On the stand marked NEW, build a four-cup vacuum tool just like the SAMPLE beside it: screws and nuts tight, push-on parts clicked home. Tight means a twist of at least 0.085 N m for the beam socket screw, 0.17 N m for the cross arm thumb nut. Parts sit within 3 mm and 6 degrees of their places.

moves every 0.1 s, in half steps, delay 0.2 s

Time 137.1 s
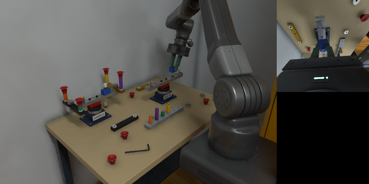C525 R544606537474594477568501427023e558497474

hold
R497508500502502496500
R497518500504502495500
R498518497
R499514498
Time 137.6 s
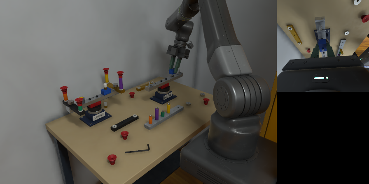C525 R544608537475594477568500426023e557498474

R500512497
R500512497502500499500
R500510497
R500512497
R499516498
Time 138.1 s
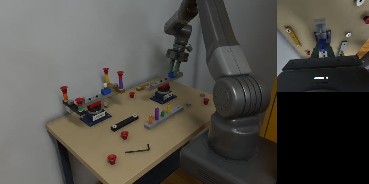C525 R544613537476595478568500426023e556499476

R498520497
hold
R499520498
hold
hold
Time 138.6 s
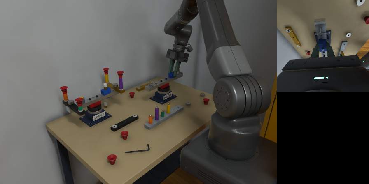C525 R544613536476595478568500426023e556500476

R499512498
R499504498
R500498500
R502494499
R502494499502500499500
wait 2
